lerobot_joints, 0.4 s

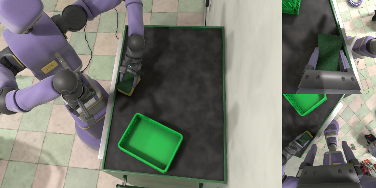R joints 117 7 -81 64 -73 110 -119, 377 2 1199, 0 0 -100, 0 -100 0, 68. L joints 54 89 -66 125 107 -46 136, 297 194 993, 24 -57 -78, -92 -39 0, 51. Torso joints 412. Camera 771 26 1950, -38 17 -91, 62 78 -11
{"right_j1.pos": 117.3, "right_j2.pos": 7.5, "right_j3.pos": -81.1, "right_j4.pos": 64.0, "right_j5.pos": -73.0, "right_j6.pos": 110.4, "right_j7.pos": -118.5, "right_grip.pos": 100, "left_j1.pos": 53.7, "left_j2.pos": 89.4, "left_j3.pos": -65.6, "left_j4.pos": 125.1, "left_j5.pos": 106.5, "left_j6.pos": -46.2, "left_j7.pos": 136.3, "left_grip.pos": 75, "t1.pos": 412.2}

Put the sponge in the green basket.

{"right_j1.pos": 117.3, "right_j2.pos": 7.5, "right_j3.pos": -81.1, "right_j4.pos": 64.0, "right_j5.pos": -73.1, "right_j6.pos": 110.4, "right_j7.pos": -118.5, "right_grip.pos": 100, "left_j1.pos": 64.8, "left_j2.pos": 75.0, "left_j3.pos": -57.5, "left_j4.pos": 116.6, "left_j5.pos": 104.7, "left_j6.pos": -63.5, "left_j7.pos": 148.4, "left_grip.pos": 73, "t1.pos": 412.2}
